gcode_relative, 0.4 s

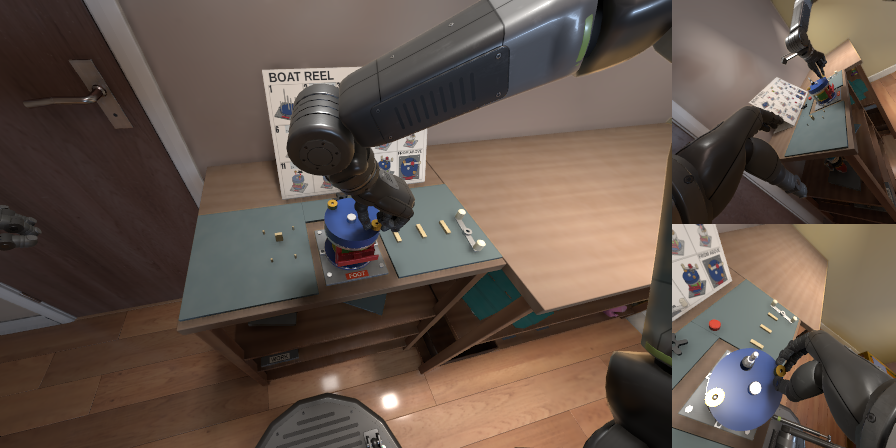R 419 -163 131, 5 1 -100, -2 -100 -1, 16, tips 15 33 124, 24 64 126, 6 62 125, -10 43 56, -22 42 51. L 388 346 186, 21 -45 -86, -37 78 -50, 96, tips 15 12 123, 21 -106 124, 4 -106 125, -13 -107 122, -28 -104 102. Base. Head -13 40. Camera 156 -16 459, 63 -17 -76, -22 -97 4

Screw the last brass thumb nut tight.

T1 G91 G1 X-0.8 Y-1.1 Z-0.9 A-2.2 B0.5 C44.2 S26.6
T1 M100 (thumb) -0.3 -5.7 0.0
T1 M100 (index) 0.0 2.3 0.0
T1 M100 (middle) 0.1 4.8 -0.1
T1 M100 (ring) 0.4 -1.9 4.9
T1 M100 (little) -0.8 -0.5 4.1
T2 G91 G1 X0.3 Y-0.4 Z0.0
